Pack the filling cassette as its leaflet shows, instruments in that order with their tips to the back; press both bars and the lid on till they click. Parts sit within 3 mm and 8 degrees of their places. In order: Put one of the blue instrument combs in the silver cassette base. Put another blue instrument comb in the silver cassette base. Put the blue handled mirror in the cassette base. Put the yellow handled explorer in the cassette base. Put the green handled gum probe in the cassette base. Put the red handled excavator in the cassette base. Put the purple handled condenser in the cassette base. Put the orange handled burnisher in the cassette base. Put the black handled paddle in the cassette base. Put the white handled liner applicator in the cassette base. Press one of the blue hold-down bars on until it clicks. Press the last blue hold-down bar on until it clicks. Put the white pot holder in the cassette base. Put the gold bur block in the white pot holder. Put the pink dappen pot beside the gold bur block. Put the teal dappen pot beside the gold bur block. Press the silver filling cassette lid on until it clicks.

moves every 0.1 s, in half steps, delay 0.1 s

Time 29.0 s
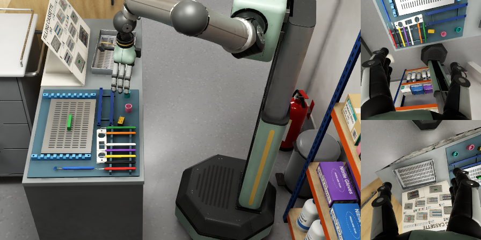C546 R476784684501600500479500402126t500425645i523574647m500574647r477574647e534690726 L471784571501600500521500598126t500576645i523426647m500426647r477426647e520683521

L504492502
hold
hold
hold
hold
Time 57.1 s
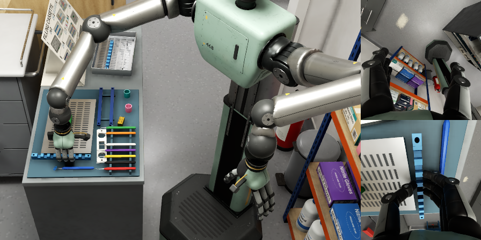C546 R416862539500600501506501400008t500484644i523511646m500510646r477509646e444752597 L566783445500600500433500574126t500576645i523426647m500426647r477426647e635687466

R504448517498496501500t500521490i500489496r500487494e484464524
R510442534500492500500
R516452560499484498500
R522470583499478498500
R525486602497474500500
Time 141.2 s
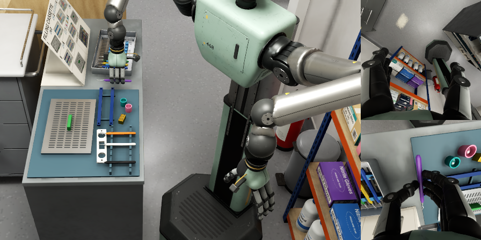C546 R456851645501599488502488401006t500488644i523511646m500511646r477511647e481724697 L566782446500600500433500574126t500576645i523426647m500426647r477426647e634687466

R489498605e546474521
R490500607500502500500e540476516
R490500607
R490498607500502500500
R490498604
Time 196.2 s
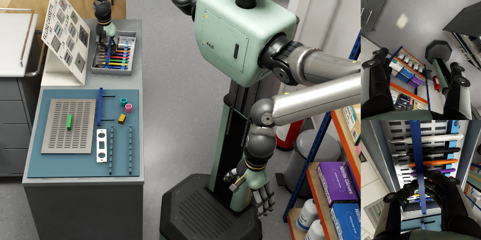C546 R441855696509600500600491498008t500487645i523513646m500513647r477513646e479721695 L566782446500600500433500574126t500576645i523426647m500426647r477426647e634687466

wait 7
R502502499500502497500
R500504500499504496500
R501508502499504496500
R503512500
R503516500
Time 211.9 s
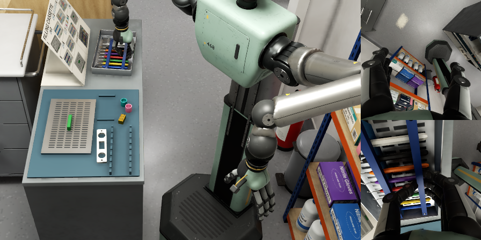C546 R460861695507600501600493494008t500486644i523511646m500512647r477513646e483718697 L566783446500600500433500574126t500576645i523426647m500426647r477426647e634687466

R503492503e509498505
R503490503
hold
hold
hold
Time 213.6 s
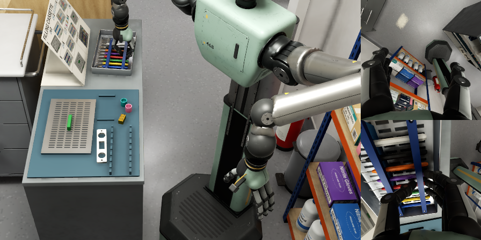C546 R460857695507600501600493494018t500481645i523515646m500517647r477516647e485716698 L566782446501600500433500574126t500576645i523426647m500426647r477426647e634687466

R503464500
R503468500
R503478500
R503488500
hold
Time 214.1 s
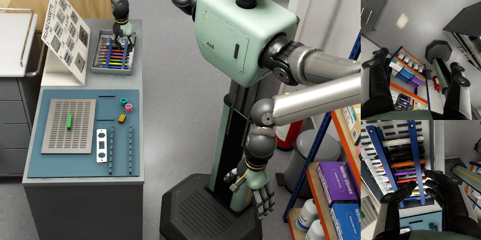C546 R460851695507600501600493494018t500481645i523517646m500517647r477517647e489711699 L566783446500600500433500574126t500576645i523426647m500426647r477426647e634687466

hold
hold
Rt500497502i500505502m500503501r500505501
Rt500484505i500518504m500516504r500526505
Rt500463505i500549502m500536504r500555500
Rt500453501i500567490m500544500r500565490
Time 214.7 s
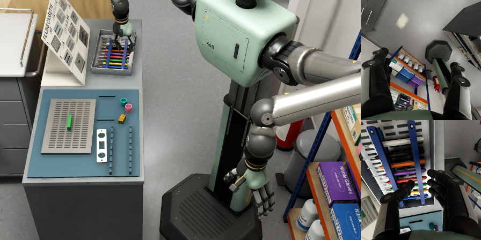C546 R460851695507600501600493494047t500468649i523536651m500532651r477541652e489711699 L566782446500600500433500574126t500576645i523426647m500426647r477426647e634687466

Rt500459497i500559484m500542496r500559479
Rt500474495m500526495
Rt500484495i500517490r500517489
Rt500490496i500511492r500508494
Rt500495498i500509493
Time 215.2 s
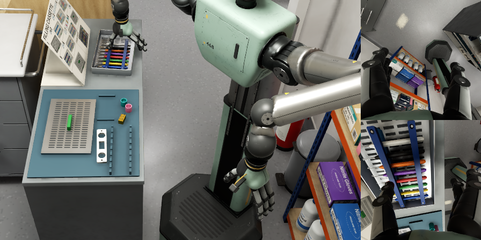C546 R460851695507600501600493494126t500427646i523597634m500573647r477600631e489711699 L566782446500600500433500574126t500576645i523426647m500426647r477426647e634687466

R501498492500496500500t500501499m500497500
R498500478500492500500t500506500m500494500r500501499
R498500460500484500500t500509500m500491500
R497500440500476500500t500510499m500490499
R495500426500472500500t500510499m500489499
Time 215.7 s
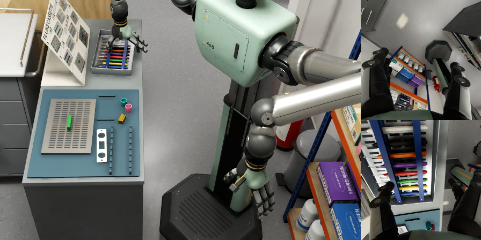C546 R459851687508600501600492505112t500434645i523602629m500564647r477603629e487712698 L566782446501600500433500574126t500576645i523426647m500426647r477426647e634687466

R493502417500470500500t500508500m500489500
R494502414500468500500t500507500m500490500e475524492
R495502416500466500500t500506500m500489500e475528492
R493502417498468501500t500507500m500489498
R493502417500468500500t500507499m500488493
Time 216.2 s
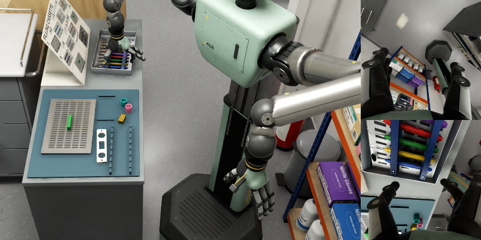C546 R457852664507600503594493534085t500444645i523602629m500547646r477603629e480718695 L566783446500600500433500574126t500576645i523426647m500426647r477426647e634687466

R494502414500468500500t500508499m500489489
R494502414500468500500t500509499m500489486
R494500414500468500500t500509496m500490490
R492500415500466500500t500509493m500490495
R494502414500466500500t500509490m500490499
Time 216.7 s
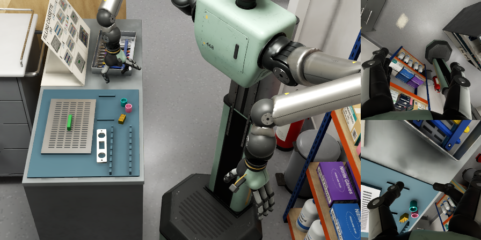C546 R454853641506600505579492561055t500457642i523602629m500529631r477603629e469729688 L566783446500600500433500574126t500576645i523426647m500426647r477426647e634687466

R494502414500468500500t500509488m500495500
R493502417500468500500t500510490m500495500
R495502416500468500500t500509494m500496500
R495500416500468500500t500508498
R492500415498468501500t500506500
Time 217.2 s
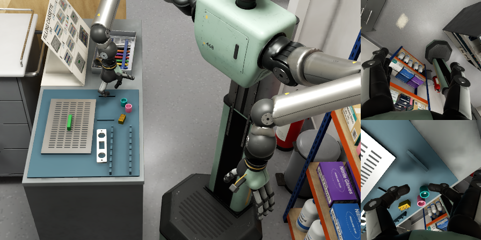C546 R452853618504600506556492582032t500471628i523602629m500521631r477603629e457743676 L566783446500600500433500574126t500576645i523426647m500426647r477426647e634687466

R493502417500468500500t500506501e459538432
R495502416500468500500t500503500m500498499r500499500e461538425
R492500415500468500500t500505498i500497503m500492496r500496503
R495502419500468500500t500502500i500500499m500501500r500501500
R495500416500468500500t500501500i500500499m500499500r500501499
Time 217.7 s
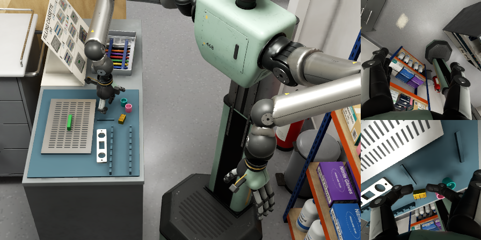C546 R449854595503600507529493596021t500477628i523602630m500516629r477601630e448753657 L566783446500600500433500574126t500576645i523426647m500426647r477426647e634687466

R495500416500468500500t500501501m500504502r500502499e471512412
R495502416498468501500t500501500i500504496e470492408
R493502417500468503500i500504496e473486405
R494502421500468500500e480486407
R495504429500472500500e485482413
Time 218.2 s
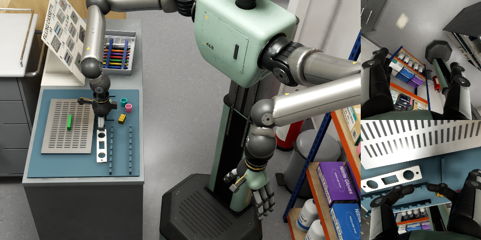C546 R447855573501600508499492600024t500478629i523599632m500520631r477603629e441753633 L566783445500600500433500574126t500576645i523426647m500426647r477426647e635687466

R495510447500478500500
R497518471500488500500
R501516489498494501500i500504496
R502508499498498501500
hold
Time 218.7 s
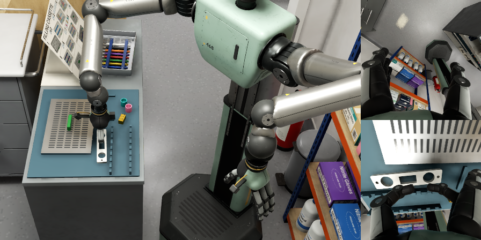C546 R446859564499600508487492599024t500478629i523598633m500520631r477603629e440753623 L566783445500600500433500574126t500576645i523426647m500426647r477426647e635688466

Ri500504496
hold
hold
Ri500504496
R500498503
hold
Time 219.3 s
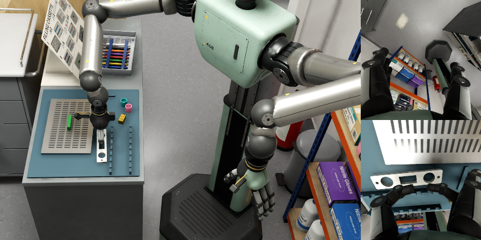C546 R446859564499600507488493599024t500478629i523598633m500520631r477603629e440753623 L566783445500600500433500574126t500576645i523426647m500426647r477426647e635687466

hold
Ri500506494
hold
Ri500504496
Ri500504496
hold
Ri500504496
hold
R500500503
R500506503
R503514503i500504496
R503520503
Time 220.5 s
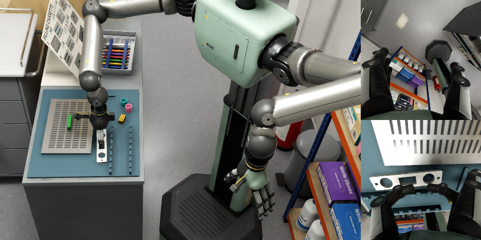C546 R446860565499600508488492599024t500478629i523598633m500520631r477603629e440753623 L566783445500600500433500574126t500576645i523426647m500426647r477426647e635688466

R501524502
R501526502
R501524502i500506494
R500518503
R500514503i500504496
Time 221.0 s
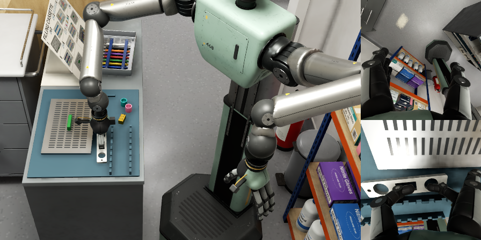C546 R446867564499600508488492599024t500478629i523599633m500520631r477603629e441757622 L566783445500600500433500574126t500576645i523426647m500426647r477426647e635688466

Ri500504496
R503502500
Ri500504496
hold
Rt500501500m500499500
Rt500504500m500495500
hold
Rt500504500m500495500
